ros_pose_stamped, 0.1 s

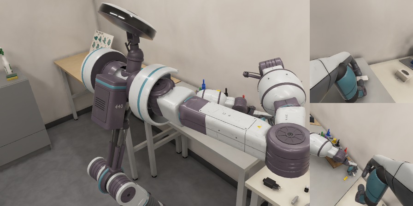R 535 -402 324, 0 0 -100, 97 25 0, 15, tips 25 33 133, 26 83 135, 9 54 93. L 750 -361 4, -15 -62 -77, -97 25 -1, 4, tips 25 -39 132, 27 -73 135, 9 -54 80. Base. Camera -563 -899 1008, 56 67 -50, 73 -68 -9
right_pose: {position: {x: 0.5346, y: -0.4019, z: 0.3243}, orientation: {x: 0.611, y: 0.791, z: -0.002, w: 0.001}}
right_gripper: {position: 0.0146}
right_thumb: {thumb_x: 0.0246, thumb_y: 0.0334, thumb_z: 0.1332}
right_index: {index_x: 0.0257, index_y: 0.0827, index_z: 0.1352}
right_middle: {middle_x: 0.0088, middle_y: 0.0541, middle_z: 0.0929}
left_pose: {position: {x: 0.7497, y: -0.3614, z: 0.0035}, orientation: {x: 0.577, y: -0.743, z: 0.212, w: 0.266}}
left_gripper: {position: 0.0038}
left_thumb: {thumb_x: 0.0247, thumb_y: -0.0392, thumb_z: 0.1324}
left_index: {index_x: 0.0268, index_y: -0.0725, index_z: 0.1352}
left_middle: {middle_x: 0.0088, middle_y: -0.0543, middle_z: 0.0805}
base: {forward: 0.0000, left: 0.0000, turn_left: 0.000}

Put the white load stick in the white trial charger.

right_pose: {position: {x: 0.5345, y: -0.4016, z: 0.3245}, orientation: {x: 0.611, y: 0.791, z: -0.003, w: 0.001}}
right_gripper: {position: 0.0149}
right_thumb: {thumb_x: 0.0249, thumb_y: 0.0339, thumb_z: 0.1334}
right_index: {index_x: 0.0259, index_y: 0.0829, index_z: 0.1358}
right_middle: {middle_x: 0.0088, middle_y: 0.0541, middle_z: 0.0930}
left_pose: {position: {x: 0.7487, y: -0.3515, z: 0.0300}, orientation: {x: 0.555, y: -0.769, z: 0.188, w: 0.254}}
left_gripper: {position: 0.0000}
left_thumb: {thumb_x: 0.0247, thumb_y: -0.0417, thumb_z: 0.1320}
left_index: {index_x: 0.0273, index_y: -0.0696, index_z: 0.1338}
left_middle: {middle_x: 0.0088, middle_y: -0.0548, middle_z: 0.0791}
base: {forward: 0.0000, left: 0.0002, turn_left: 0.000}
